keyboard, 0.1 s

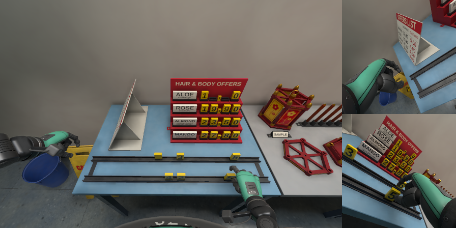R 259 599 210, 4 90 44, 8 -44 89, 5, tips 14 39 124, 21 82 126, 5 36 72, -10 40 66, -22 39 59. L -378 482 263, 0 100 0, 0 0 -100, 5, tips 15 -39 124, 21 -82 125, 6 -37 72, -10 -40 66, -22 -39 60. Base. Head 0 46. Camera 669, 0 72 69, 100 0 0

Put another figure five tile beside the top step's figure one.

R> d1 f2 x1 L> x1
